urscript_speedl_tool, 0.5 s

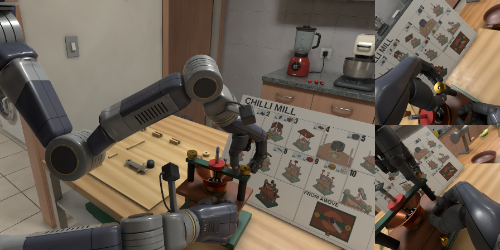R 85 404 492, 15 41 90, 99 -1 -16, 0, tips 19 34 124, 17 55 124, 6 44 73, -10 40 64, -21 40 58. L 138 326 517, 0 100 -1, -89 -1 -45, 25, tips 15 -27 125, 23 -66 125, 7 -67 125, -10 -41 63, -22 -40 57. Base. Camera 1392, 1 40 92, 100 -3 0

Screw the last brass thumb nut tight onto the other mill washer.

speedl(in_tool([0.000, 0.000, -0.001, 0.00, 0.00, 0.00]), a=5) # right
rq_move(246) # right
set_thumb([0.000, 0.000, 0.000]) # right
set_index([0.000, 0.000, 0.000]) # right
set_middle([0.000, 0.000, 0.000]) # right
set_ring([0.000, 0.000, 0.000]) # right
set_little([0.000, 0.000, 0.000]) # right
speedl(in_tool([0.001, -0.001, 0.000, 0.01, 0.00, -1.15]), a=5) # left
rq_move(242) # left
set_thumb([0.001, -0.017, -0.003]) # left
set_index([0.000, 0.005, 0.000]) # left
set_middle([0.000, 0.008, -0.002]) # left
set_ring([0.000, 0.000, 0.000]) # left
set_little([0.002, 0.001, 0.003]) # left
set_base([0.000, 0.000, 0.000])
